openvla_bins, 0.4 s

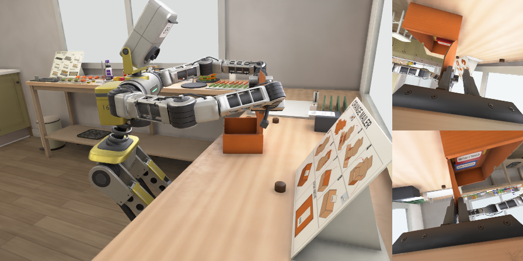R 257 -78 1089, 7 19 98, -100 0 7, 6. L 303 -160 1315, -12 76 -64, 99 3 -15, 26. Base. Camera 466, -4 -94 -33

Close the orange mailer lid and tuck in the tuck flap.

128 128 128 128 128 128 0 112 133 116 127 130 128 110 128 128 128
